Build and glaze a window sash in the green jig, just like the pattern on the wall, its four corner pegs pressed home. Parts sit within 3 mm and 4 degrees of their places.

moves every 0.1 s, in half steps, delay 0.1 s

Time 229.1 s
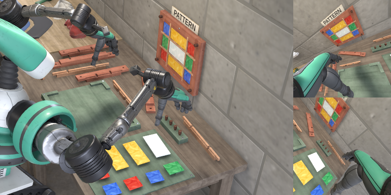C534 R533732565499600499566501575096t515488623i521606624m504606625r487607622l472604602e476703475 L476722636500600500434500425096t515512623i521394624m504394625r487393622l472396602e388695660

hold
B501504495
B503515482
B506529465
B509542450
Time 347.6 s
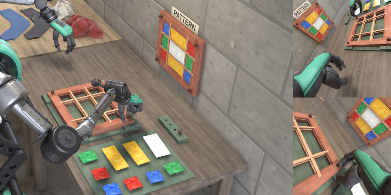C534 R498776618501600502552498585029t515524624i523566625m506570626r490540566l478539560e452731519 L425761714500600499404500529026t515474625i524433626m507433625r490460566l478461559e321702710

Ri501509502
R501514497i501510502
R503494497
R511472495496504502500i501510502
R547464492498514501500i500505501
R582472483498524501500i500496499e521482519
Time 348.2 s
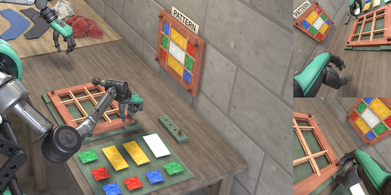C534 R499773617500600500553500585033t515524624i524575626m506570626r490540566l478539560e452730519 L425761714500600499404500529026t515474625i524433626m507433625r490460566l478461559e321702710

R604486478500530500500i499494499
R608496478499532498500
R610498478499534498500
R608498478499534498500i500499500
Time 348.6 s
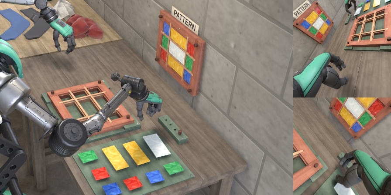C534 R519770613500600500569501573031t515524624i524571626m506570626r490540566l478539560e457727525 L425761714500600499404500529026t515474625i524433626m507433625r490460566l478461559e321702710

R608500478499532498500
R605506480501530497500
R584522483501526497500
R558536488499518498500
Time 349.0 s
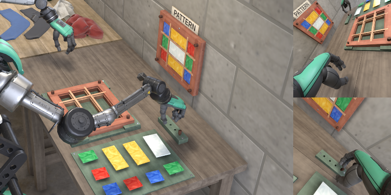C534 R542770609499600500584501555031t515524624i523570626m506570626r490540566l478539560e461724536 L425761714500600499404500529026t515474625i524433626m507433625r490460566l478461559e321702710

R528528494
R510510498
hold
hold
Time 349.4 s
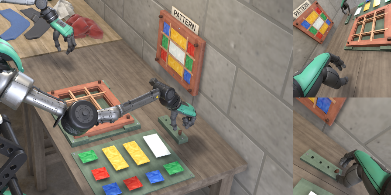C534 R550775607499600499588501548031t515524624i523570626m506570626r490540566l478539560e462723543 L425761714500600499404500529026t515474625i524433626m507433625r490460566l478461559e321702710

R498522501500502500500t500502501i500496500m500497500
R496538502t500504501i500494500m500494500
R496532502t500505500i500494500
Rt500507500i500494500m500494500
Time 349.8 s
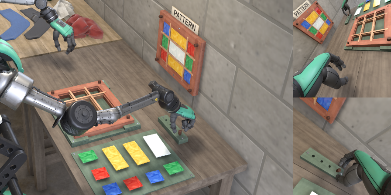C534 R549780607499600499588501547026t515525625i524566626m506567626r490540566l478539560e462725544 L425761714500600499404500529026t515474625i524433626m507433625r490460566l478461559e321702710

Rt500506500i500494500m500494500
Rt500505500i500494500m500494500
Rt500506500i500493500m500494500
Rt500506499i500493499m500494499
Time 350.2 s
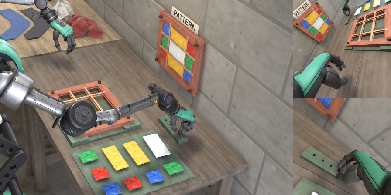C534 R549781607499600499588501547012t515532625i524559626m506559626r490540566l478539560e461725544 L425761714500600499404500529026t515474625i524433626m507433625r490460566l478461559e321702710

Rt500506499i500493499m500494499
Ri500497499m500498499
Rt501509497i499497498m500497498r500500499l501500498
R499498498t501514495i498495498m500495497r500500497
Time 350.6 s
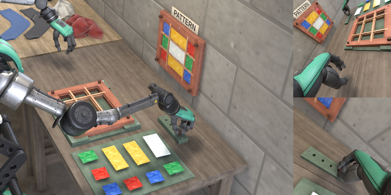C534 R549781607500600499588501547005t515534625i524554626m506556626r490540566l478539560e461725544 L425761714500600499404500529026t515474625i524433626m507433625r490460566l478461559e321702710

R499488498l501500497
R497474499t501511496i498494498m499494497r500500497
R491456500500496500500i498493497m499493496r500500497l501500497
R475446498500492500500
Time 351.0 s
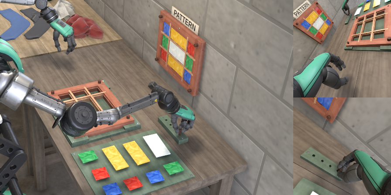C534 R549778607500600499588501547004t515537624i524555626m506557626r490540563l479539557e462725543 L425761714500600499404500529026t515474625i524433626m507433625r490460566l478461559e321702710

R443454495500482500500t501509497i499495498m500495498r500500497l500500498e491500436
R415470490500474500500t502511497m500495498l500500498
R398486488500468500500i499495498r500501497l500500498
R393496490501466502500m500494497l500501498
